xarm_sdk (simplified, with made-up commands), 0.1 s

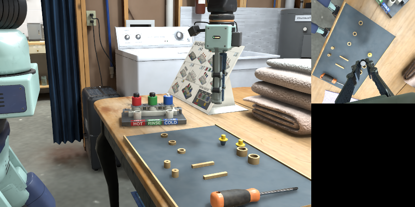R 559 -38 926, 0 -1 -100, 66 76 -1, 21. Camera 160 -765 1112, 28 93 -25, 96 -29 0
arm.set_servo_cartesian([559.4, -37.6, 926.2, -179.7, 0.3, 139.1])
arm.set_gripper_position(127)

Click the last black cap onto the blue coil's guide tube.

arm.set_servo_cartesian([555.8, 15.5, 925.6, -179.9, 0.0, 139.1])
arm.set_gripper_position(83)
